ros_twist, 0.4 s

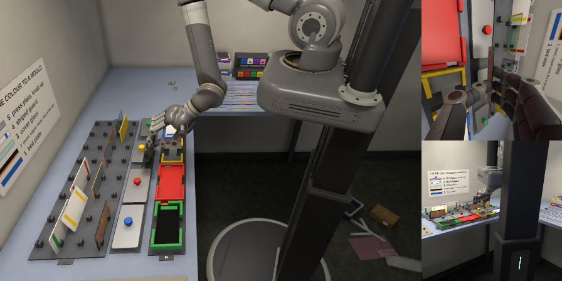R 509 76 110, 66 27 -70, 65 27 71, 0, tips 0 -11 175, 30 9 178, 0 9 178, -30 9 177. Base. Camera 82 784 712, 24 -77 -59, -95 -32 4

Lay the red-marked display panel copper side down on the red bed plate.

twist: {linear: {x: -0.166, y: 0.119, z: -0.024}, angular: {x: 0.16, y: -0.37, z: 0.00}}
gripper: {position: 0.000}
thumb: {thumb_x: 0.000, thumb_y: 0.000, thumb_z: 0.000}
index: {index_x: 0.000, index_y: 0.000, index_z: 0.000}
middle: {middle_x: 0.000, middle_y: 0.000, middle_z: 0.000}
ring: {ring_x: 0.000, ring_y: 0.000, ring_z: 0.000}
cmd_vel: {linear: {x: 0.000, y: 0.000}, angular: {z: 0.000}}
